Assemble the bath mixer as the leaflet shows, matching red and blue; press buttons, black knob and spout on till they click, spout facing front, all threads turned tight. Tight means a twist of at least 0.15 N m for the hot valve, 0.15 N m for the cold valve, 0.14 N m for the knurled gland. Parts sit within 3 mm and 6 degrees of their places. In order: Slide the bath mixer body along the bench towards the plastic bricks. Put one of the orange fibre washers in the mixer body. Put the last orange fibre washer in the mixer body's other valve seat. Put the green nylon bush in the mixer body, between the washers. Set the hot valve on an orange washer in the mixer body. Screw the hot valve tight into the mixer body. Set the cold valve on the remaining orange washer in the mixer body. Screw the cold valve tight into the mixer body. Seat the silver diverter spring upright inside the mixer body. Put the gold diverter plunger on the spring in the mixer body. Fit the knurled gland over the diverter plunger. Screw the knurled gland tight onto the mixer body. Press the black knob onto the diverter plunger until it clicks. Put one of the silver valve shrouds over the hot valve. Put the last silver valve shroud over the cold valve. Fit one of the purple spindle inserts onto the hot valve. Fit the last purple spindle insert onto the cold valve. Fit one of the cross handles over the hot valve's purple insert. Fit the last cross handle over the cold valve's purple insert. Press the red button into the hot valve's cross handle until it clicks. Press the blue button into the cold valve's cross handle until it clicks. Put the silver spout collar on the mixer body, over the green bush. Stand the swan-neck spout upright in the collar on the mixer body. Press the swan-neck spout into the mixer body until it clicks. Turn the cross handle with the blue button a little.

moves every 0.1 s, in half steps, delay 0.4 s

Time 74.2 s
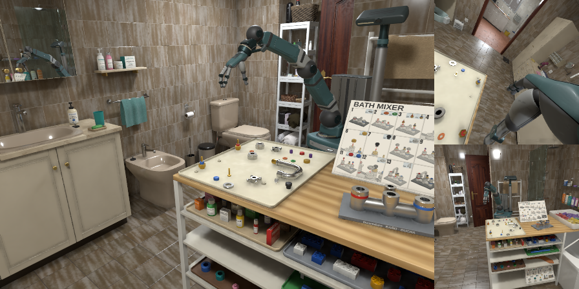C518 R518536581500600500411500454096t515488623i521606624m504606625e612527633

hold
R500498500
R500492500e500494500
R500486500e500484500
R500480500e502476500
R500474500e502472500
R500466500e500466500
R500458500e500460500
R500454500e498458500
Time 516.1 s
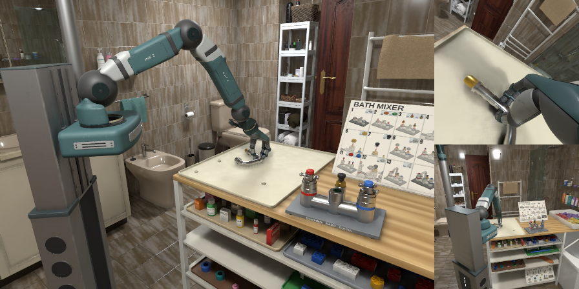C518 R542613551493600500589506545020t515529625i524563626m507565625e476487511

Rt503531488i497485494m499488494
hold
Ri497484494
hold
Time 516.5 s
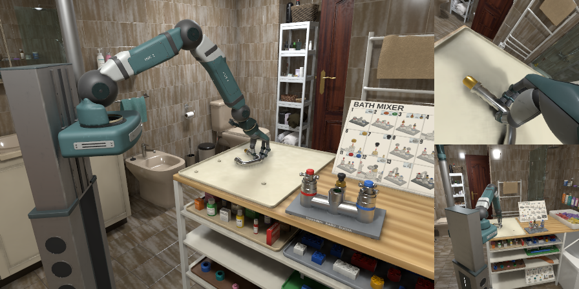C518 R542613551493600500589506545016t515529624i524560626m506561625e476487511

hold
R500492500
R500480498
R501466488498496496500
R503456472497492490500
R505450452494486481500
R504450434491482473500
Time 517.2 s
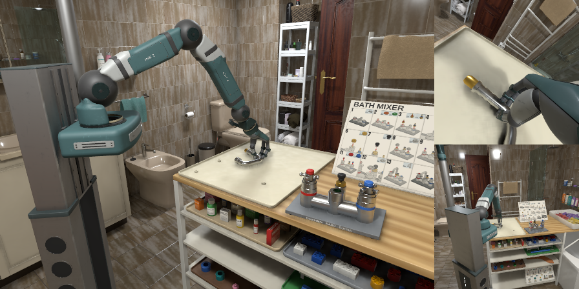C518 R542612551493600500589506545015t515531624i523560626m506561625e476486511

R505452424487482471500
R506452422485482470500
R506454422483484470500
R506456422481486470500
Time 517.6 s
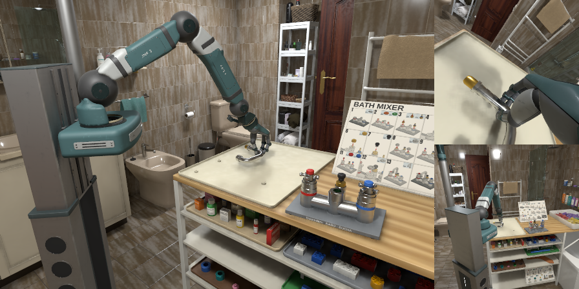C518 R542604546501600497587500549015t515530624i523560626m506561625e474479507

R507456424481486470500
R507458424479488470500
R507458424477490470500
R507460424477492472500
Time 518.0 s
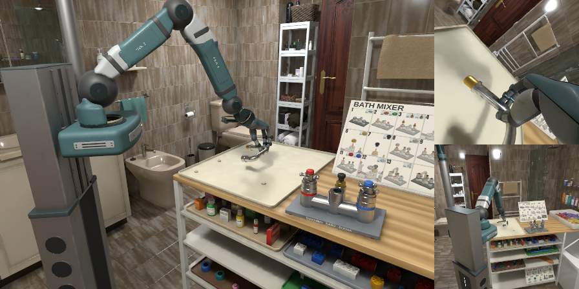C518 R544594531524596489579487560015t515530624i523560626m506561624e470470499

R507460424475494471500
R507462424473494471500
R507460426473496471500
R507462428473498473500
